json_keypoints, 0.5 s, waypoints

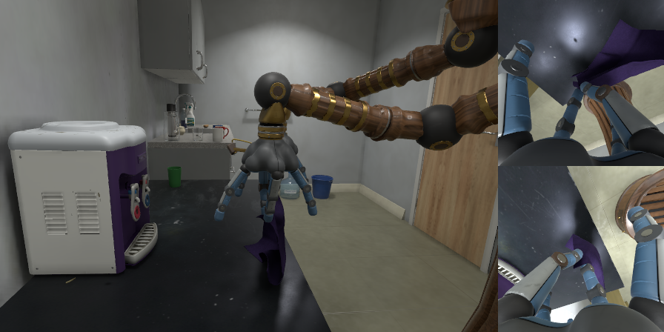R 607 -317 935, 1 0 -100, -26 96 0, 0, tips 0 -9 181, 115 0 177, -1 8 183, -116 0 177. L 660 -110 940, 0 -1 -100, 11 -99 1, 0, tips 0 12 182, 116 0 177, 0 -6 182, -116 0 177. Camera 774 538 1197, -10 -97 -21, -100 10 2
{"right": {"points": [605.8, -317.1, 1054.7, 609.5, -326.5, 934.7, 604.3, -307.2, 934.7], "thumb": [0.0, -8.8, 181.3], "index": [115.2, 0.0, 177.0], "middle": [-1.0, 7.6, 182.8], "ring": [-115.8, 0.0, 176.8]}, "left": {"points": [659.8, -108.6, 1059.6, 661.5, -119.5, 939.7, 659.3, -99.6, 939.5], "thumb": [0.0, 11.7, 182.2], "index": [115.7, 0.0, 177.2], "middle": [-0.1, -6.1, 182.1], "ring": [-115.9, 0.0, 176.8]}}

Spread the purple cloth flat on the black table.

{"right": {"points": [574.8, -251.4, 1126.6, 578.5, -260.8, 1006.6, 572.3, -241.8, 1006.6], "thumb": [0.0, 22.7, 159.8], "middle": [-0.3, -38.0, 149.8], "ring": [-116.4, 0.0, 176.6]}, "left": {"points": [596.0, -36.6, 1129.7, 597.2, -46.4, 1009.7, 594.7, -26.6, 1009.7], "thumb": [0.0, -21.6, 159.5], "index": [115.7, 0.0, 177.3], "middle": [-0.1, 36.2, 151.2], "ring": [-116.6, 0.0, 176.5]}}
